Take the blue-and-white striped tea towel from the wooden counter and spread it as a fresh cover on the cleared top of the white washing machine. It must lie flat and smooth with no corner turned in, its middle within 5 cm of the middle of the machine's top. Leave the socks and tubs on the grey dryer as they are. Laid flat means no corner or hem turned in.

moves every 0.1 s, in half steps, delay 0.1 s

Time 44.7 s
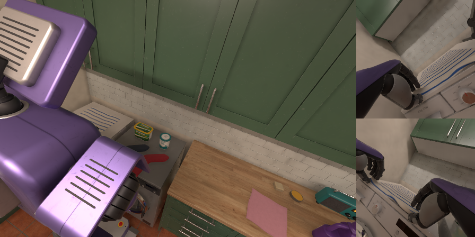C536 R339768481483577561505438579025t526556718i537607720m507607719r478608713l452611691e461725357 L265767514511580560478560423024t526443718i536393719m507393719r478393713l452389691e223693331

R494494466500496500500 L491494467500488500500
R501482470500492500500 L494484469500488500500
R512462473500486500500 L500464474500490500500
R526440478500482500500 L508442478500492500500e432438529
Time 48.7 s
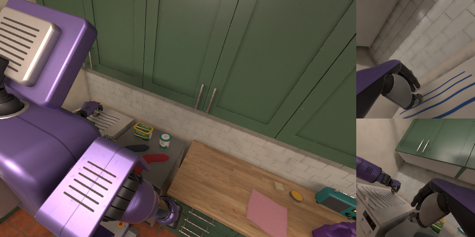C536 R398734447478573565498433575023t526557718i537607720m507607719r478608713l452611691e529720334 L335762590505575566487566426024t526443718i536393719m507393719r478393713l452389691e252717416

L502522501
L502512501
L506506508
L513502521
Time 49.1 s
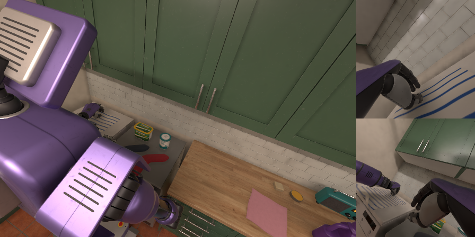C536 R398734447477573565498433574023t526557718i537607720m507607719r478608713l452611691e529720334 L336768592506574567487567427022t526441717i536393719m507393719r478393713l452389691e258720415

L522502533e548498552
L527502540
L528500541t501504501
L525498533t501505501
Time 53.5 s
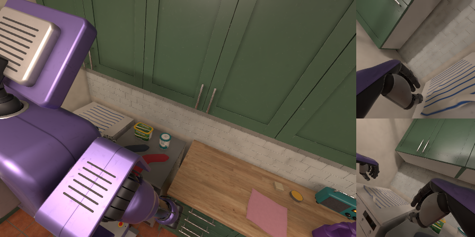C536 R398734447477573565498433574023t526557718i537607720m507607719r478608713l452611691e529720334 L285741519504574567488567426023t526443718i536393719m507393719r478393713l452389691e210684343

L569500505496488499500t500508500i500492500m500492500r500491500l500492500
L583502503492484501500
L584506502490486500500m500496500e534566600
L584510499490486497500e553578593
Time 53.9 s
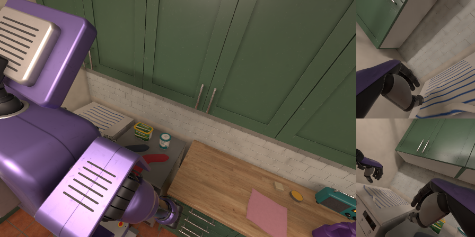C536 R398734447478573565498433575023t526557718i537607720m507607719r478608713l452611691e529720334 L296742520499576565495565424037t526450718i536386719m507386719r478385713l452382691e214692352

L582514500490486497500t500501500
L587520501488486495500
L589524498487484494500e618598564
L584532492488480493500e632592554
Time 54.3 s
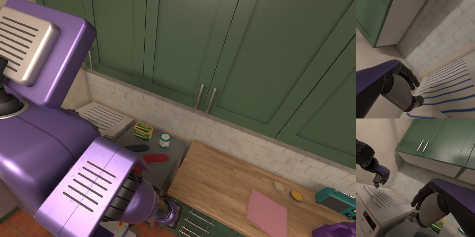C536 R398734447478573565498433574023t526557718i537607720m507607719r478608713l452611691e529720334 L314746520491581558508559420040t526451718i536385719m507385719r478384713l452381691e232711363

L577540488488480493500
L564546491488484493500
L548552493489488494500
L521554494494494495500e550520518
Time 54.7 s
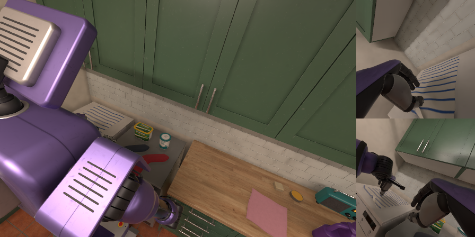C536 R398734447478573565498433575023t526557718i537607720m507607719r478608713l452611691e529720334 L331755518485586549524551418040t526451718i536385719m507385719r478384713l452381691e260729368

L495550496e510504513
L476532498500502497500e488496511
L467514499
L462504499
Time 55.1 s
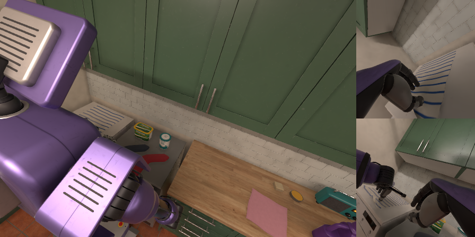C536 R398734447477573565498433575023t526557718i537607720m507607719r478608713l452611691e529720334 L332766518484587546528549417040t526451718i536385719m507385719r478384713l452381691e264730367

L462500502
L462500505
L458498510e484494526
L460498511
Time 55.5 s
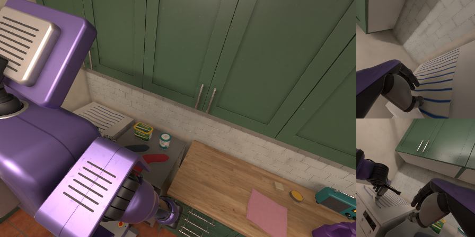C536 R398734447477573565498433574023t526557718i537607720m507607719r478608713l452611691e530720334 L324766519485588546528548417040t526451718i536385719m507385719r478384713l452381691e257727365

L459496513
L457498511
L457498514
L457500514e486494530
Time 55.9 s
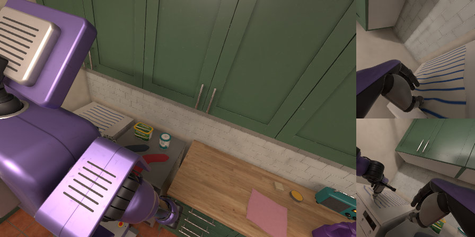C536 R398734447477573565498433574023t526557718i537607720m507607719r478608713l452611691e530720334 L315766522485588546528548417040t526451718i536385719m507385719r478384713l452381691e251724366

L457498514e485494531
L460498514
L464498512
L465498510
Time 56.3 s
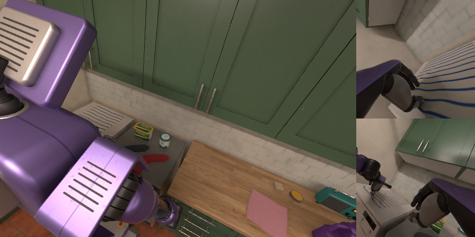C536 R398734447477573565498433574023t526557718i537607720m507607719r478608713l452611691e530720334 L306766526486588546528548417040t526451718i536385719m507385719r478384713l452381691e244720367

L467498512
L467500512
L471500510e496498530
L483496504
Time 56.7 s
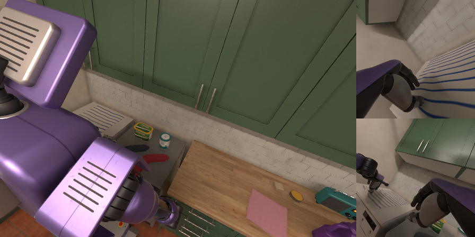C536 R398734447477573565498433574023t526557718i537607720m507607719r478608713l452611691e530720334 L299766529485588546528548417040t526451718i536385719m507385719r478384713l452381691e240718368

hold
hold
L500500497
Rt500496500i500504500m500503500r500504500l500504500 L497496497t500504500i500496500m500496500r500496500l500496500
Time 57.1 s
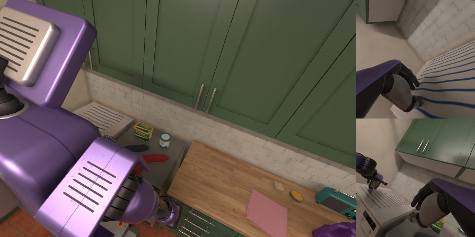C536 R398734447477573565498433574023t526557718i537607720m507607719r478608713l452611691e529720334 L297766530485588546528548417040t526451718i536385719m507385719r478384713l452381691e238717369

Rt500488500i500512500m500512500r500512500l500512500 L497474495502502501500t500513500i500488500m500487500r500488500l500487500
Rt500481500i500519500m500517500r501514500l501516500 L496450489504508501500t500519500i500481500m500481500r500484500l500481500
Rm500515500r500515500l500515500 L489436478507514504500r500486500e457466506
Rr500509500l500508500 L484434466509520505500e442452489
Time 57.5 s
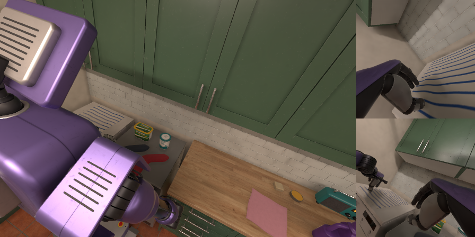C536 R398734447477573565498433574047t526545718i537619720m507619719r478619713l452623691e529720334 L297761529486587548525550417065t526464718i536373719m507372719r478372713l452368691e236715367

L474444456510522503500e458460450
L471458447510524503500e485474418
L466462441512524505500e507482397
L461458437513522506500e522484388
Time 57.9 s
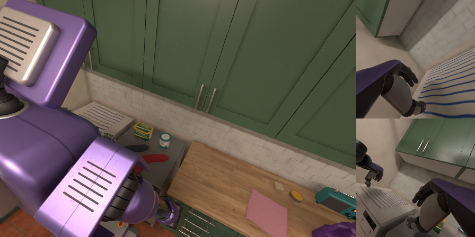C536 R398734447477573565498433575063t526538718i537627720m507627719r478628713l452631691e530720334 L293748521492583555509556417079t526471718i536365719m507365719r478365713l452361691e224703352

L457454433515518504500e521478396
L455450435514516501500e505462416
L457452439513512500500
L461456447508508499500
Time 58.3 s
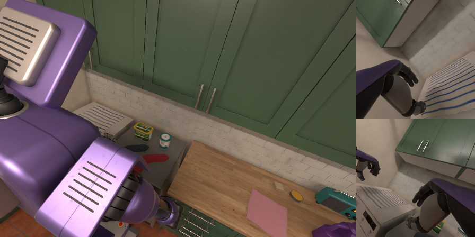C536 R398734447477573565498433575063t526538718i537627720m507627719r478628713l452631691e530720334 L285737508501577563492563423080t526471718i536365719m507365719r478365713l452361691e223691325

L469466459506506499500
L484482479
L494498495
hold
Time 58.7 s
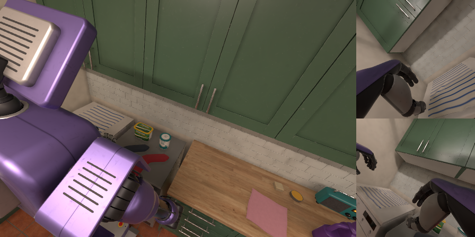C536 R398734447477573565498433574063t526538718i537627720m507627719r478628713l452631691e530720334 L279729499506574567487567427080t526471718i536365719m507365719r478365713l452361691e224681312

hold
hold
hold
L497500497
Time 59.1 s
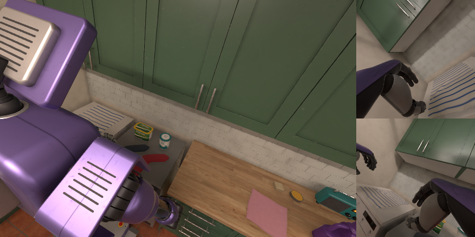C536 R398734447477573565498433574063t526538718i537627720m507627719r478628713l452631691e529720334 L279729500504574567488567426080t526471718i536365719m507365719r478365713l452361691e225682312

hold
hold
L498498496
hold
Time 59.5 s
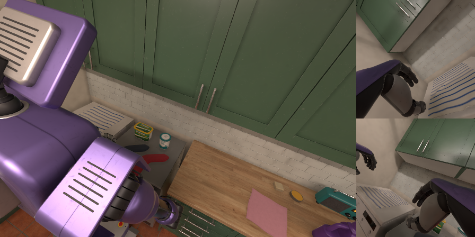C536 R398734447477573565498433574063t526538718i537627720m507627719r478628713l452631691e529720334 L279729500504575567488566426080t526471718i536365719m507365719r478365713l452361691e225682312

hold
hold
hold
hold
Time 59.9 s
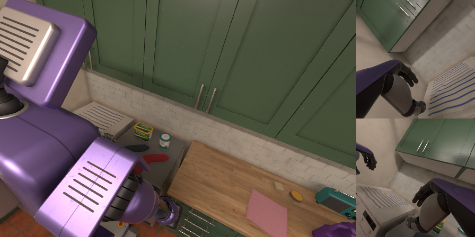C536 R398734447477573565498433574063t526538718i537627720m507627719r478628713l452631691e529720334 L279729500504575567488566426080t526471718i536365719m507365719r478365713l452361691e225682311

hold
hold
hold
hold
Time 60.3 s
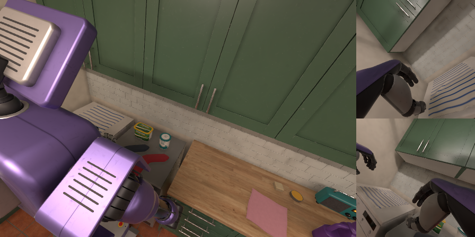C536 R398734447477573565498433574063t526538718i537627720m507627719r478628713l452631691e529720334 L279729500504575567488566426080t526471718i536365719m507365719r478365713l452361691e225682311

hold
hold
hold
hold
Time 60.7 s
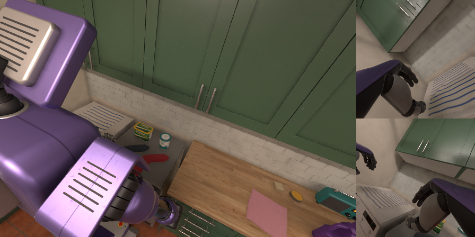C536 R398734447477573565498433574063t526538718i537627720m507627719r478628713l452631691e529720334 L279729500504575567488566426080t526471718i536365719m507365719r478365713l452361691e225682311

done
